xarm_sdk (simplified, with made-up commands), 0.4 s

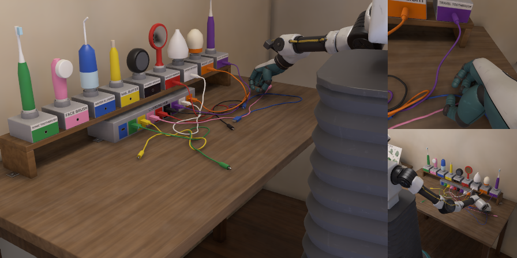R 489 -582 19, 25 32 -91, 78 -63 0, 6, tips 18 32 107, 18 62 108, 6 43 74, -10 40 66, -21 39 59. Base. Camera -22 953 533, 41 -83 -38, -90 -44 -1
arm.set_servo_cartesian([488.9, -581.9, 19.4, -179.8, -24.0, 50.8])
arm.set_gripper_position(50)
arm.move_thumb(17.7, 32.0, 106.6)
arm.move_index(18.1, 62.1, 108.1)
arm.move_middle(6.1, 43.2, 74.4)
arm.move_ring(-10.0, 40.3, 65.8)
arm.move_little(-21.2, 38.7, 59.5)
base.move(0.0, 0.0, 0.0)

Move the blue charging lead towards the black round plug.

arm.set_servo_cartesian([496.5, -574.3, -4.5, -179.9, -23.8, 50.9])
arm.set_gripper_position(53)
arm.move_thumb(17.7, 32.1, 105.9)
arm.move_index(17.2, 61.9, 107.4)
arm.move_middle(6.8, 43.2, 74.1)
arm.move_ring(-10.1, 40.4, 65.5)
arm.move_little(-20.8, 38.8, 59.4)
